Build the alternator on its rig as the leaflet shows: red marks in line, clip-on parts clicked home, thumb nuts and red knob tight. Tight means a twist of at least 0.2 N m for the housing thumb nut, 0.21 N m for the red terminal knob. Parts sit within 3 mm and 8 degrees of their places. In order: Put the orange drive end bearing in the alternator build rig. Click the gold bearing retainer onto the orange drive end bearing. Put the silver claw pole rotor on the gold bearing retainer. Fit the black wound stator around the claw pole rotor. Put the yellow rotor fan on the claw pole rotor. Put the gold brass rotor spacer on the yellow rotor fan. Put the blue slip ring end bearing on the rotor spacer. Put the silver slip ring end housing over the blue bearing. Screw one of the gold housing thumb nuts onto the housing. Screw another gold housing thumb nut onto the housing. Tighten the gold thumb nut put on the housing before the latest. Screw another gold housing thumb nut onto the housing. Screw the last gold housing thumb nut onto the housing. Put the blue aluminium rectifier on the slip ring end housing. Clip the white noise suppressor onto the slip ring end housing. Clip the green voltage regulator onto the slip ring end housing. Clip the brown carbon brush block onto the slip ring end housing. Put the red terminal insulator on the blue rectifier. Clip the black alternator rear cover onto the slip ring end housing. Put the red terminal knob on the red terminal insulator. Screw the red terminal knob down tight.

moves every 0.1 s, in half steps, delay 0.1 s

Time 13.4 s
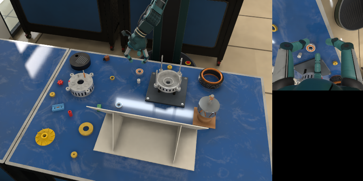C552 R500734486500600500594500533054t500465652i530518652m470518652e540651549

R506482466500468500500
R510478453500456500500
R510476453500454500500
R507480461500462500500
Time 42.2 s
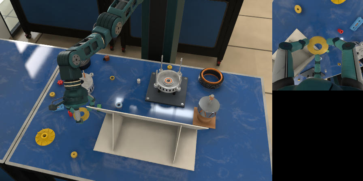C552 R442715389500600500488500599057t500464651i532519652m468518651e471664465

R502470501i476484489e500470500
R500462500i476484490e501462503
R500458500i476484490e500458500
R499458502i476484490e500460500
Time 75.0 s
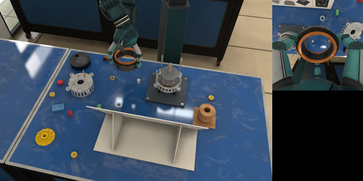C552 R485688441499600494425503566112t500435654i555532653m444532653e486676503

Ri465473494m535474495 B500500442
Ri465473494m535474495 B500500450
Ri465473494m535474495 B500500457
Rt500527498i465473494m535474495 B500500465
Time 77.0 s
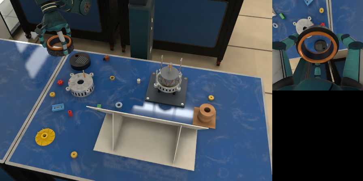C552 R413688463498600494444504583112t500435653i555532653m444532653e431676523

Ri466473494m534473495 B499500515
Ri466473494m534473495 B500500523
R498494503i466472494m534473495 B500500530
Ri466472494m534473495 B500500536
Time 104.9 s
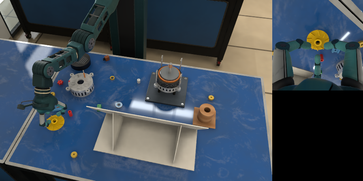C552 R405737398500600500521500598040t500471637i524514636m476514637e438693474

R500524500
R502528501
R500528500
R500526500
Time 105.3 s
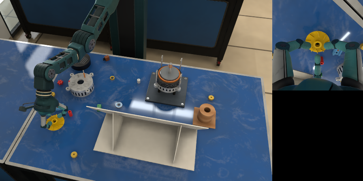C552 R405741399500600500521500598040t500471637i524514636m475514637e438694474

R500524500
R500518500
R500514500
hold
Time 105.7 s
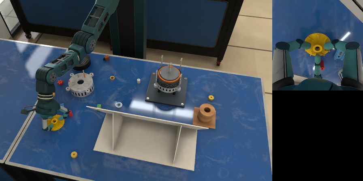C552 R405747399500600500521500598040t500471637i524514636m475514637e438696475

hold
Rt500504500i498499500m502499500
Rt500510500i493496500m507496500
Rt500506500i495497500m505497500
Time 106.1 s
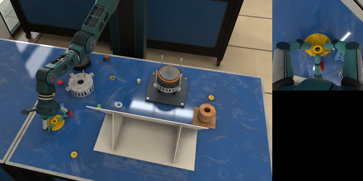C552 R405747399500600499521501598037t500474636i523513637m477513636e438696475

Rt500501499i497498498m502499499
Rt500501498i497498497m503498498
Rt500502499i496498498
Rt500503499i497498498m504498498
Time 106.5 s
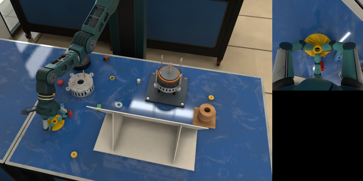C552 R405747399500600500521500598026t500479635i518511635m481511635e438696475

Rt500502500i498499500m502499500
hold
Rt500502500i498499500m502499500
Ri497498499
Rm503498499
R500498500t500502499
R500488500e501484498
R500478500e501472498
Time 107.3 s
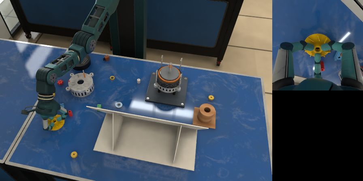C552 R405747399500600500521500598022t500480635i517510635m483510635e438696475

R500468500500500500500t500503499e501464498
R502462501i496498498m504498498e501462498
R500452500t500504498i494497497m505497497e501456498
R500444500t500505498m506497497e501452498
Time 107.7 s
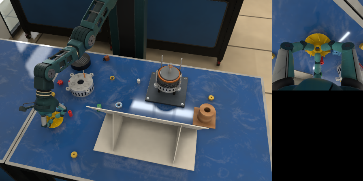C552 R405741399500600500521500598022t500481636i517510635m483510635e438689475

R500444500i494496496e498452499
R500448500t500505497e499454497
R500458500e500456500
R500456500m506497496e500454500
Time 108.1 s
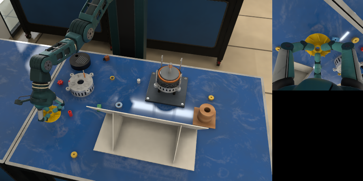C552 R405728399500600500521500598022t500481636i517510636m483510636e438679475

R500454500e500454500
R500452500e500454500
R500454500e500454500
R500458500e500454500
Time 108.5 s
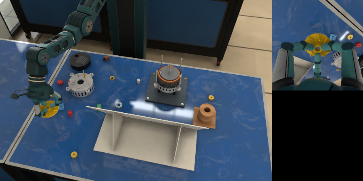C552 R405720399500600500521500598022t500481636i517510636m483510636e438669475

R500454500e500454500
R500456500e500456500
R500454500e500456500
R500456500e500456500
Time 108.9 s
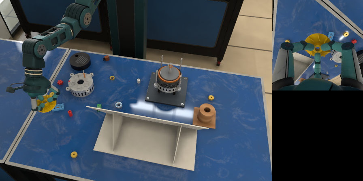C552 R405709399500600500521500598022t500481636i517510636m483510636e438660475

R500458500e500456500
R500456500e500456500
R500456500e500456500
R500456500e500456500
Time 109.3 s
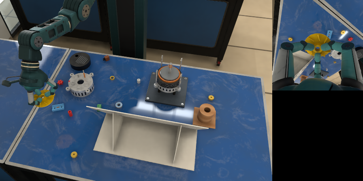C552 R405700399500600500521500598022t500481636i517510636m483510636e438650475

R502456501e500456500
R500454500e500454500
R500456500e500456500
R500458500e500456500
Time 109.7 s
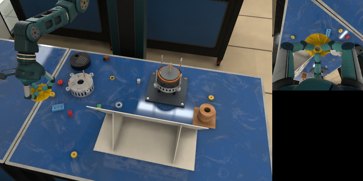C552 R405690399500600500521500598022t500481636i517510636m483510636e438641475

R500460500e500456500
R500466500e500458500
R500474500e500468500
R502484501e500480500
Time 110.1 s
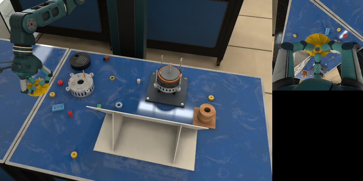C552 R405683399500600500521500598022t500481636i517510636m483510636e438632475

R502492501
hold
hold
hold
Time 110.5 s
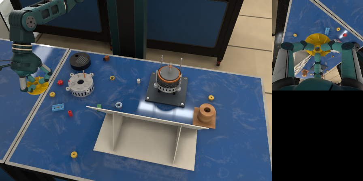C552 R405681399500600500521500598022t500481636i517510636m483510636e438629475

R525500510500492500500
R554502520500482500500
R585506531500474500500
R604504539500468500500
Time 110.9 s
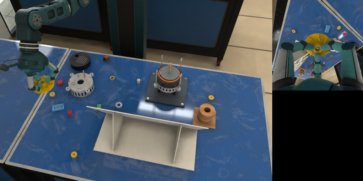C552 R410682401500600500515500599022t500481636i517510636m483510636e441636477

R615508541503464499500
R616508542503462499500
R616508542501462498500
R616508542501462498500
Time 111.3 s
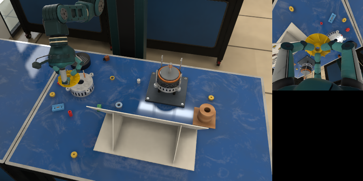C552 R433683409499600500490500599022t500481636i517510636m483510636e452651483

R618506544501462498500
R618506544501462498500
R616508542503462499500
R617508541503462499500
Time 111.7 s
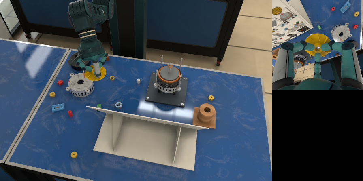C552 R458684417500600499463501593022t500481636i517510636m483510636e463661490

R617508541501462498500
R616506542501462498500i493497496m507498496
R615506544501462498500i493497496m507498496
R616506542501464498500i493497496m507498496
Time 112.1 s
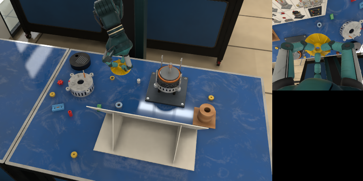C552 R486686427499600500436500577022t500481636i517510636m483510636e473665495

R615508541501464498500i493497496m507498496
R615508541501462498500i493497496m507498496
R615506541501462498500i493498496m507498496
R615506541500464500500i493498496m507498496
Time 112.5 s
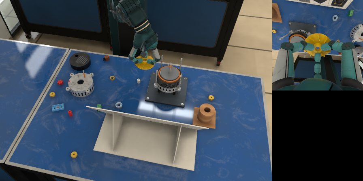C552 R507688435500600500420500559022t500481636i517510636m483510636e483667499

R608508540500466500500i493498496m507498496
R596510536501468498500i493498496m507498496
R573524528501476498500i493498496m507498496
R546540517501486498500i493498497m507498497
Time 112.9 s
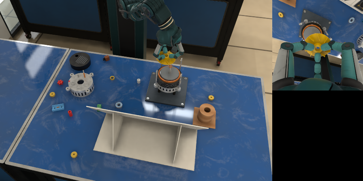C552 R532690444499600500406499535022t500481636i517510636m483510636e492667501

R520544509501494498500i493498497m507498497
R505534503t500506496i493498496m507498496
R500520500i493498496m507498496
R498508499498500499500i493498496m507498496
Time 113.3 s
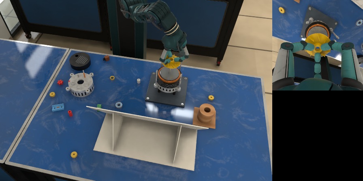C552 R537698445500600501405500531022t500481636i516509636m483510636e494668504

Ri493498496m507498496
Ri493498496m507498496
Ri493498496m507498496
R500500500499500497500i493498496m507498496
R502502501498500496500i493498496m507498496
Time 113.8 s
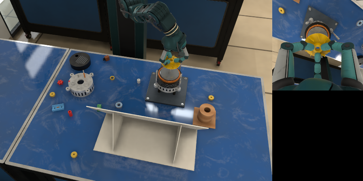C552 R537699445500600500405500531022t500481636i516509636m483510636e494669504

R500504500i493498496m507498496
R500504500t500505496i493498496m507498496
R500506500i493498496m507498496
R500508500i493498496m507498496
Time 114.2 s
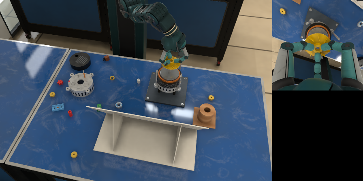C552 R537699445502600499405502531022t500481636i516509636m483510636e493669505

R500508500i493498496m507498496
R500508500i493498496m507498496
Ri493498496m507498496
Ri493498496m507498496
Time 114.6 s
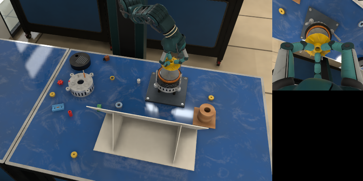C552 R537701445502600499405502531022t500481636i516509636m483510636e493670506

Ri493498496m507498496
Rt500505497i493498496m507498496
R499502502i493498496m507498496
R499512502i493498496m507498496
R500524500i493498496m507498496
R500530500i493498496m507498496
